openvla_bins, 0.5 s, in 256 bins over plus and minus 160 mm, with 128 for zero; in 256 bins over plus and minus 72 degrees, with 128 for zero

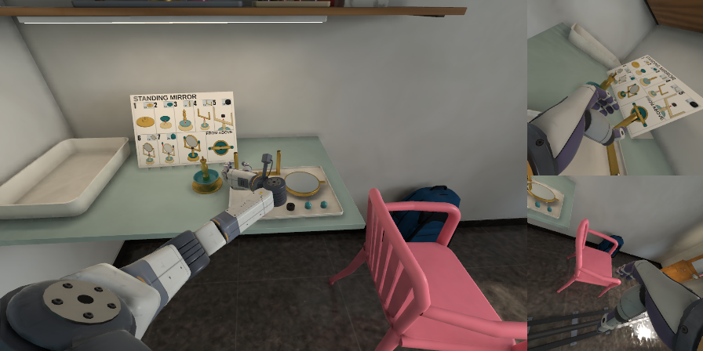R 434 182 198, 0 81 59, 44 -53 72, 96, tips 15 -12 123, 21 106 124, 4 106 125, -13 107 122, -28 104 102. L -99 -39 867, -16 -44 89, 99 -9 13, 36, tips 15 -21 124, 21 -72 125, 4 -72 125, -12 -73 121, -28 -75 109. Base. Head 36 36. Camera 568, 0 -81 -59

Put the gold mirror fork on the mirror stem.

128 128 128 128 128 128 255 128 128 128 128 128 128 128 128 128 128 128 128 128 128 128 122 117 148 128 128 128 96 128 128 128 128 128 128 128 128 128 128 128 128 128 128 128 128 128 128 128 128
